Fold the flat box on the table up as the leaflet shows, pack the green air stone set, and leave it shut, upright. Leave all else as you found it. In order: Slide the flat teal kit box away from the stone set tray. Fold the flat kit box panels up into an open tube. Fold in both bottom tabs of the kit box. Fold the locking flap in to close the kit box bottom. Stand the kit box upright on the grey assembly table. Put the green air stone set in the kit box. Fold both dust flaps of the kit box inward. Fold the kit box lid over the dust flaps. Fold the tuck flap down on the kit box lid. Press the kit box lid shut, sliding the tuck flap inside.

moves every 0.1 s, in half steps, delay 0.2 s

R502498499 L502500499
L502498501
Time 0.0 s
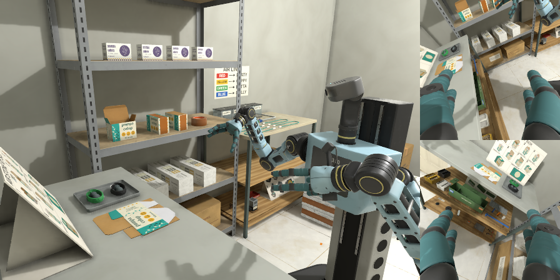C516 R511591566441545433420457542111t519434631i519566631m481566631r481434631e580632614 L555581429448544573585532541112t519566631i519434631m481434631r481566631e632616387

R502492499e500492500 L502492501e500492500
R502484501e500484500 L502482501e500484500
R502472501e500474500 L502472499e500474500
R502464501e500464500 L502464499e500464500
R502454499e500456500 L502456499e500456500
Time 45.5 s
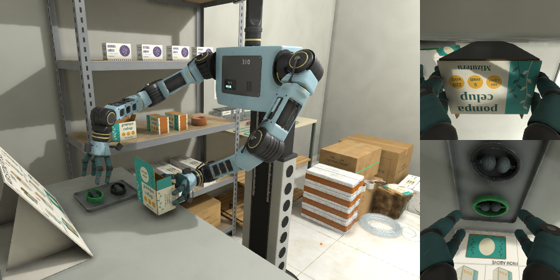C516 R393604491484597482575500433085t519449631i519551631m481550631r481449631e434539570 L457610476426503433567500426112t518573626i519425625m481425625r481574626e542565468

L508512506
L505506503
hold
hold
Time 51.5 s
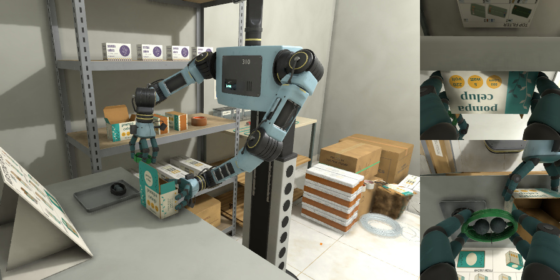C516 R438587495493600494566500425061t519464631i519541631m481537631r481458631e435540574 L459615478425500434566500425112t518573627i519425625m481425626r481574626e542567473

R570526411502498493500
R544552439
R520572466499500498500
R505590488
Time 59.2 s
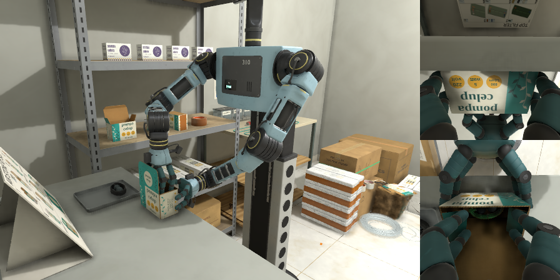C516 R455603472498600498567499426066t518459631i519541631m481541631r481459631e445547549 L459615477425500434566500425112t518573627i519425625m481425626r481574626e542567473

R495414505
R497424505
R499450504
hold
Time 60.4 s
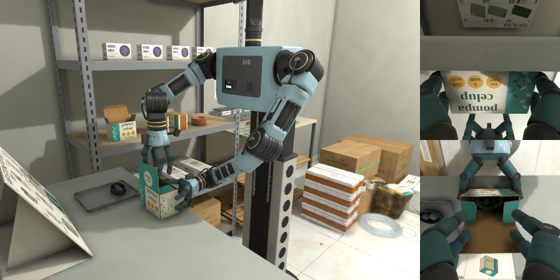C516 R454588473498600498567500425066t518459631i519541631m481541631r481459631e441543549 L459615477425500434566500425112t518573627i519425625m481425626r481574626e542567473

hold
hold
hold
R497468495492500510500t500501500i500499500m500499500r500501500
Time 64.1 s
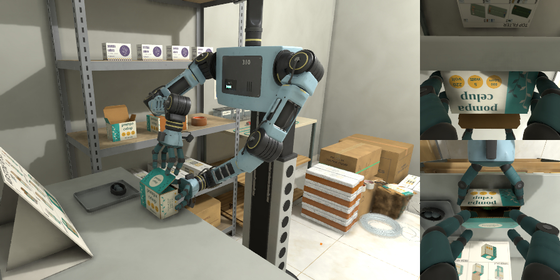C516 R460590479480596482567500426059t518462631i519538631m481538631r481462631e440546558 L459615477425500434566500425112t518573627i519425625m481425626r481574626e542567473

R486510487501500498500
R489514488
R494520493
R499526498
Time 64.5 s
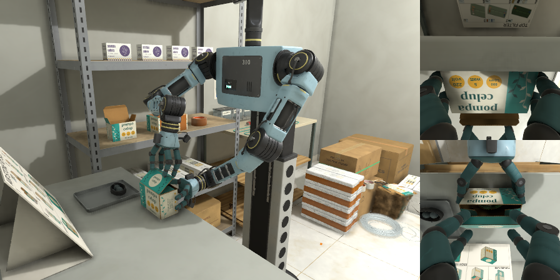C516 R458591477483597485567500426060t518462631i519538631m481538631r481462631e441546557 L459615477425500434566500425112t518573627i519425625m481425626r481574626e542567473

R504530501
R505530503
R505522505
hold
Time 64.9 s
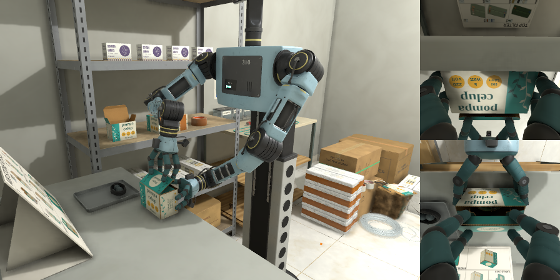C516 R457596476484597485567500426060t518462631i519538631m481538631r481462631e441547557 L459615477425500434566500425112t518573627i519425625m481425626r481574626e542567473

hold
hold
hold
hold
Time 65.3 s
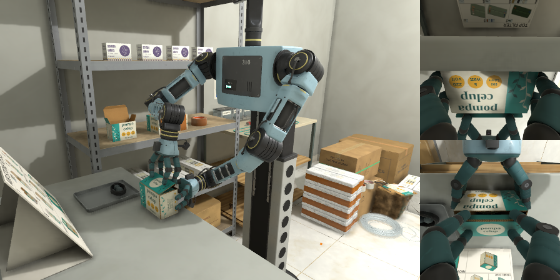C516 R457598477483597485567500426060t518462631i519538631m481538631r481462631e442548557 L459615477425500434566500425112t518573627i519425625m481425626r481574626e542567473

R501502498503500497500
R499504498507500494500r500499500
R499504496513500486500
R499504496518500481500
R499504498523500475500
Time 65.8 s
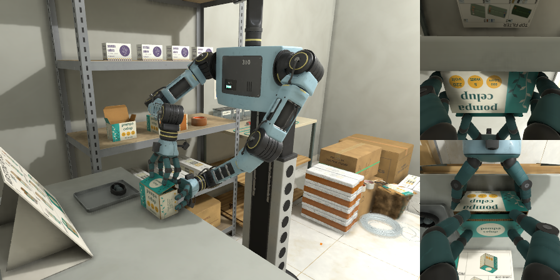C516 R457598477485598487567500426060t519462631i519538631m481538631r481462631e442548557 L459615477425500434566500425112t518573627i519425625m481426626r481574626e542567473

R499504498524500473500
R499502498522498474500
R499502498521498476500
R502502499514500484500
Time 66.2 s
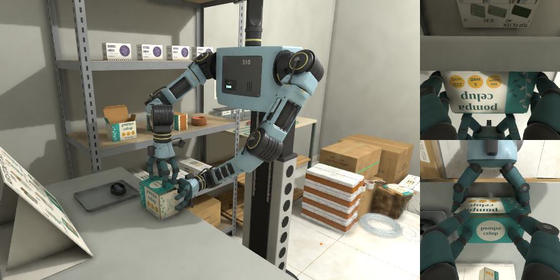C516 R457599477499600499567500426060t518462631i519538631m481538631r481462631e443547553 L459615477425500434566500425112t518573627i519425625m481426626r481574626e542567473

R502502499
Rr500501500
hold
hold
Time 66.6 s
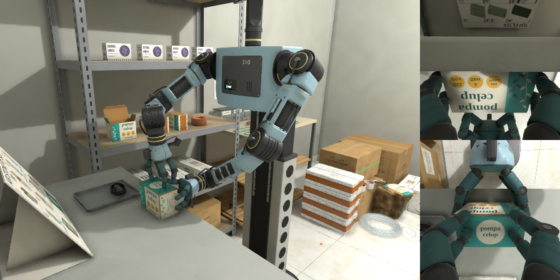C516 R457599476508599507567500426060t518462631i519538631m481538631r481461631e444546549 L459615477425500434566500425112t518573627i519425625m481426626r481574626e542567473

R502496501t500494500i500506500m500506500r500495500 Lt501488505i500509504m500522508r500491504
R502490501t500482500i500518500m500521499r500480500 Lt500496502i500503501m500507503r500497501
R502478501t500481500i500519500m500526498r500475499 Lt500501499i500499499m500499499r500501499
R501466502499500502500m500516499r500483499 Lt500503498i500497498m500497498r500503498
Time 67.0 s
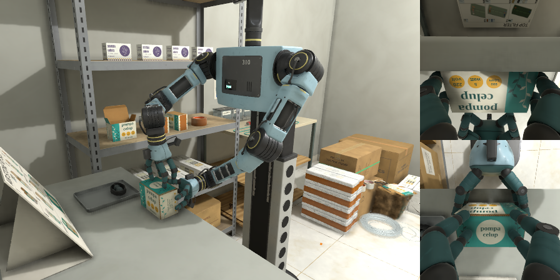C516 R457599477508599507567500426065t518459631i519540631m481540631r481460631e444546548 L459615477425500434566500425112t518573627i519425625m481425626r481574626e542567473

R491458513492500510500m500505500r500494500 L508500506t500505497i500495497m500496497r500505497
R484452525484500519500r500501500 L516498512t500515491i500485491m500486491r500514491
R475452538477500525500 L526498522t500513492i500489493r500512492
R472454544473500530500 L539496523502500499500t500508494i500493495m500491494r500509494
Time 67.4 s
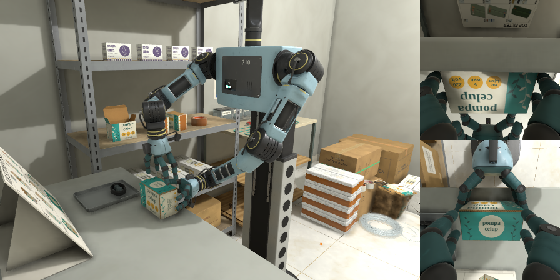C516 R457595477506600506567500426098t518442631i519557631m481560630r481440631e443545549 L459616477425500434566500425112t518576625i519422623m481422624r481577625e542567473

R469458547473500530500 L557490497506500492500m500498498
R469460547471500532500 L575480464512500484500e549490402
R469460547473500532500 L586470432517500479500e564476372
R470460545473500532500 L590460417521500476500i500498499e574462363
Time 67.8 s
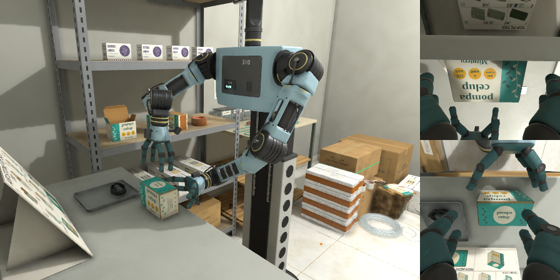C516 R452587483491599491567500426099t518442631i519557631m481558631r481442631e438543561 L464615480425502434566500425112t518587618i519413618m481411617r481587618e546568471

R470460545473500532500 L588450411524498475500e581450367
R470460545473500532500 L582438412524498473500e585436376
R475466540476500527500 L579428413526498473500e588424388
R481474532481500522500 L573422417525498471500e592414400
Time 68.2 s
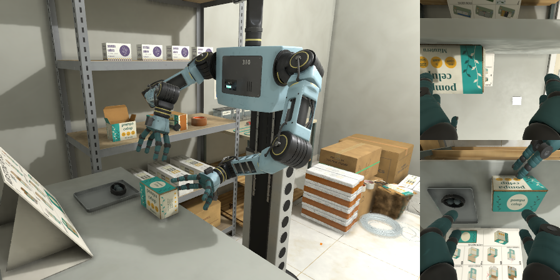C516 R446581490474593476567500426099t518442631i519557631m481558631r481442631e435540575 L478610469426520435566500425112t518586619i519411617m481413618r481587618e557563449

R489484520489500513500 L571418417525498471500e596404411
L568418422525500471500e598398425
L561428432523500475500e589404444
L548444448518500481500
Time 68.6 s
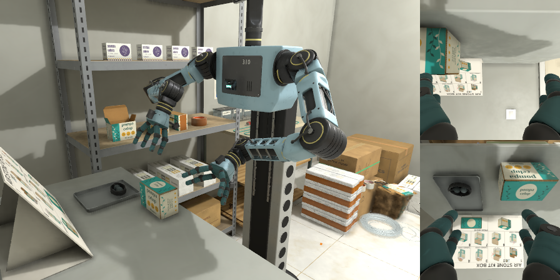C516 R441576496461585464568500426099t518442631i519557631m481558631r481442631e434537585 L492597454433544440566500425112t518586619i519411617m481413618r481587618e572550432

L529464468512498489500
hold
L505492495501500498500
hold
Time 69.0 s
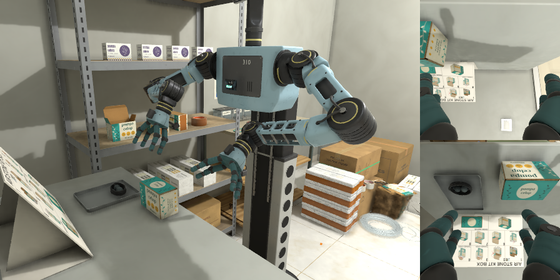C516 R441575496461585464567500426099t518442631i519557631m481558631r481442631e434537586 L500589445438557446566501425112t518586619i519411617m481413618r481587618e585536424

hold
hold
hold
hold
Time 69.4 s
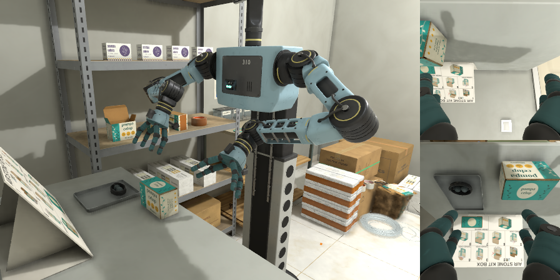C516 R441575496461585464567500426099t518442631i519557631m481558631r481442631e434537586 L500589445439557446566501425112t518586619i519411617m481413618r481587618e586535424

hold
hold
hold
hold
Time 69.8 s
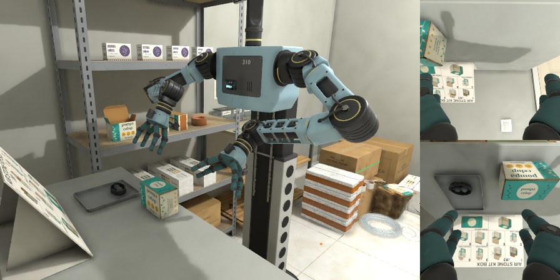C516 R441575496461585464567500426099t518442631i519557631m481558631r481442631e434537586 L500589445439557446566500425112t518586619i519411617m481413618r481587618e586535424

hold
hold
hold
hold
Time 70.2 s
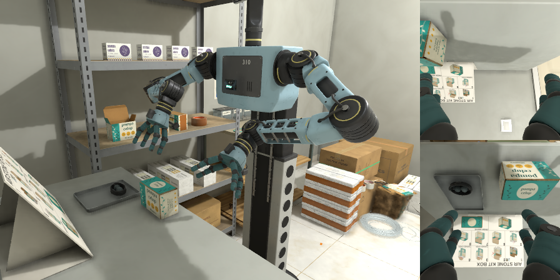C516 R441575496461585464567500426099t518442631i519557631m481558631r481442631e434537586 L500589445439557446566500425112t518586619i519411617m481413618r481587618e586535424

done
